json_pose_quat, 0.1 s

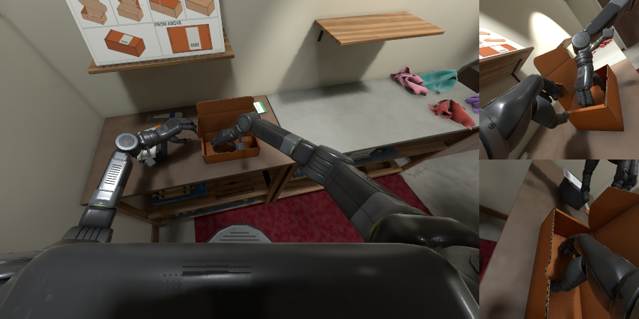R 496 71 777, 1 0 -100, 16 99 0, 73, tips 15 2 125, 20 91 125, 4 89 125, -12 91 122, -28 92 108. L 495 201 891, 39 -52 -76, -45 61 -65, 35, tips 15 -22 124, 21 -71 126, 4 -72 125, -13 -72 122, -27 -74 109. Base. Head 0 58. Camera 64 2 1410, 52 0 -86, 0 -100 0
{"right": {"position": [0.496, 0.071, 0.777], "rotation": [0.003, 0.079, 0.997, 0.002], "gripper": 0.073, "thumb": [0.015, 0.002, 0.125], "index": [0.020, 0.091, 0.125], "middle": [0.004, 0.089, 0.125], "ring": [-0.012, 0.091, 0.122], "little": [-0.028, 0.092, 0.108]}, "left": {"position": [0.495, 0.201, 0.891], "rotation": [0.111, -0.294, 0.892, -0.326], "gripper": 0.035, "thumb": [0.015, -0.022, 0.124], "index": [0.021, -0.071, 0.126], "middle": [0.004, -0.072, 0.125], "ring": [-0.013, -0.072, 0.122], "little": [-0.027, -0.074, 0.109]}, "base": [0.000, 0.000, 0.000], "head": [0.000, 1.013]}

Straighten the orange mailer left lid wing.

{"right": {"position": [0.493, 0.067, 0.762], "rotation": [-0.001, 0.079, 0.997, -0.001], "gripper": 0.072, "thumb": [0.014, 0.008, 0.125], "index": [0.020, 0.092, 0.125], "middle": [0.003, 0.096, 0.127]}, "left": {"position": [0.499, 0.182, 0.889], "rotation": [0.143, -0.347, 0.857, -0.352], "index": [0.022, -0.073, 0.126], "little": [-0.028, -0.075, 0.109]}}
